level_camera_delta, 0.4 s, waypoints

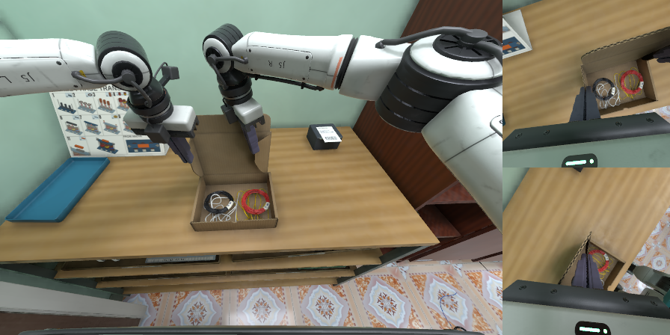R 8 328 384, 22 97 9, 45 -1 -89, 2. L -180 326 342, 2 97 24, 100 0 -9, 2. Base. Head 0 47. Camera 531, 0 73 68, 100 0 0

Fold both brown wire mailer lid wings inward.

R498500506501514500498 L500500500500500500498 B500500500 E500499
